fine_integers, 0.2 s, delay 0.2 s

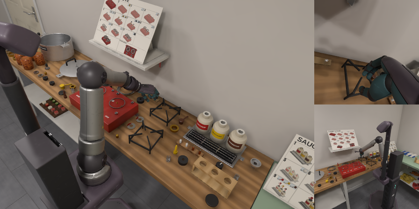R 564 113 135, 21 -13 -97, 82 -51 25, 25, tips 15 27 125, 23 67 125, 6 67 125, -10 40 66, -21 39 60. Base. Camera -200 -519 942, 60 46 -65, 64 -77 5
56369,11347,13542,25485,14189,1750,2502,1468,2692,12470,2333,6716,12535,621,6672,12511,-968,3997,6580,-2088,3870,5999,0,0,0

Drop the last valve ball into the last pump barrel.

65507,17291,8259,26153,11082,1749,2500,1481,2674,12473,2331,6722,12534,619,6649,12574,-974,4017,6520,-2062,3862,6006,0,4,1
